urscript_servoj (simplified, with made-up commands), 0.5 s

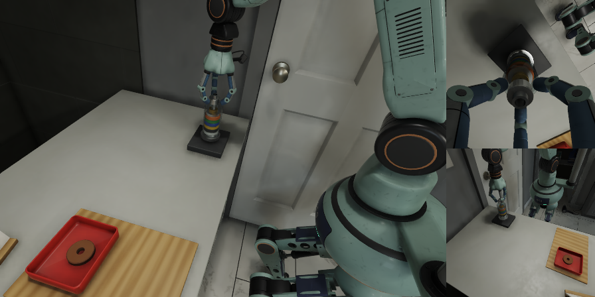R joints 23 15 101 6 54 -137, 425 -177 181, 0 1 -100, -35 94 1, 39, tips 0 -27 147, 24 13 147, -24 14 147. Torso joints 159. Base. Camera 282 487 521, 11 -78 -62, -96 -23 13
servoj([0.3987, 0.2595, 1.7647, 0.1039, 0.9380, -2.3830])
rq_move(186)
set_thumb([0.000, -0.027, 0.147])
set_index([0.024, 0.013, 0.147])
set_middle([-0.024, 0.014, 0.147])
set_torso([0.159])
set_base([0.000, 0.000, 0.0000])

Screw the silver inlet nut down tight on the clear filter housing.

servoj([0.3987, 0.2594, 1.7651, 0.1037, 0.9375, -2.3522])
rq_move(207)
set_thumb([0.000, -0.021, 0.147])
set_index([0.019, 0.010, 0.147])
set_middle([-0.019, 0.011, 0.147])
